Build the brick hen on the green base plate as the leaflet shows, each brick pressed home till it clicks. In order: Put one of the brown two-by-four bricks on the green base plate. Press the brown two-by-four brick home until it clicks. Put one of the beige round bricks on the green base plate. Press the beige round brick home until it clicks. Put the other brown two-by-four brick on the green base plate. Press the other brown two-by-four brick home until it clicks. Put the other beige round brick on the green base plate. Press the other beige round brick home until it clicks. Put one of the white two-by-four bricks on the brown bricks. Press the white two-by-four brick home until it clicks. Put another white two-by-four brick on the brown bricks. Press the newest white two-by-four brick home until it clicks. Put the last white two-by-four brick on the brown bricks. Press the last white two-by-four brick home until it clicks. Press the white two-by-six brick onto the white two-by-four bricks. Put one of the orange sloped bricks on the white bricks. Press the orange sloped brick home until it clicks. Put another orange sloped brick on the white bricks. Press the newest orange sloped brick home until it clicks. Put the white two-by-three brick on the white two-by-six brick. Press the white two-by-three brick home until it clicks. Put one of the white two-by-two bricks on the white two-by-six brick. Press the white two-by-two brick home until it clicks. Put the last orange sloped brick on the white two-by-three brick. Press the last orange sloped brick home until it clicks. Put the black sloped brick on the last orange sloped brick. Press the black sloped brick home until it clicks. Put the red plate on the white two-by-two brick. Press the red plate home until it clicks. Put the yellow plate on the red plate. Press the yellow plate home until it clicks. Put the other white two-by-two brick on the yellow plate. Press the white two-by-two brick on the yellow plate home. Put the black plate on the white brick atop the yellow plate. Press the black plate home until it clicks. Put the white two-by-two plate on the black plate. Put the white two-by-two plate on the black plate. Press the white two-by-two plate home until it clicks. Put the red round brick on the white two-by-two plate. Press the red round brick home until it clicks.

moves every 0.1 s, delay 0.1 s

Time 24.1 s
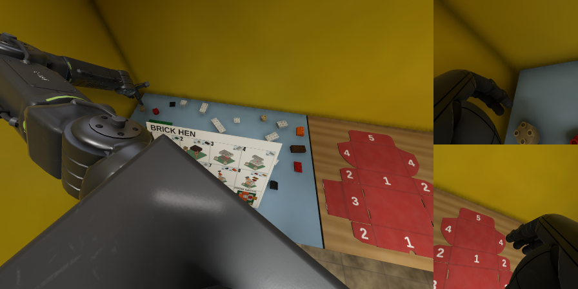C561 R633558258500600500566500575081t513490603i518589604m503590605r489590602l476588586e603516166 L405645395501600500557499418048t513491604i520431606m505430605r492466555l482467550e407549322 E540561

hold
L494506500
hold
hold
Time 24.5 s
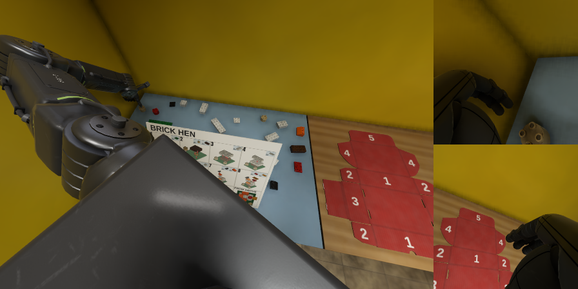C561 R633558258500600500566500575081t513490603i518589604m503590605r489590602l476588586e603516166 L401649396500600500567500425048t513491604i520431606m505430605r492466555l482467550e409552324 E540561

hold
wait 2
L501509500t500495500i500504500m500504500
L501519500t500494500i500505500m500505500
L501526500i500505500m500505500
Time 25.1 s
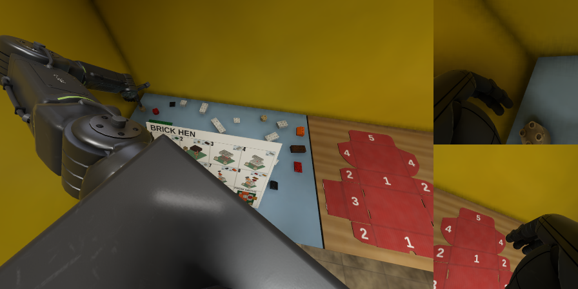C561 R633558258500600500566500575081t513490603i518589604m503590605r489590602l476588586e603516166 L401650396500600500567500425044t513489604i520433606m505432605r492466555l482467550e410554326 E540561

L500527499t500496500i500505500m500505500
L500522499t500496500i500506500m500505500
L500516499i500506499m500505500
L500509499t500496500i500506500m500505500
